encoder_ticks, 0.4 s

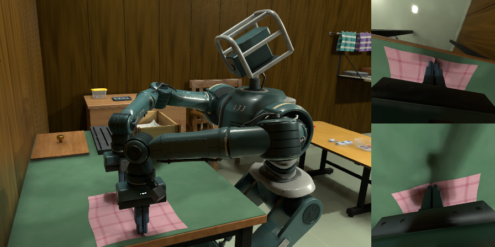R joints 103 -10 -109 52 -66 82 -33, 520 83 13, 0 0 -100, -100 0 0, 2. L joints 112 48 -117 87 -74 81 -56, 513 298 13, 0 -1 -100, 100 1 0, 2. Torso joints 218. Base. Camera 648 946 458, -34 -90 -26, -94 35 2
3222,1939,807,2640,1293,2984,1678,2,3317,2600,718,3035,1202,2964,1411,2,218,0,0,2048

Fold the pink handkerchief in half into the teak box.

3248,1941,823,2637,1304,3010,1676,4,3341,2601,732,3033,1214,3001,1409,5,218,0,0,2048
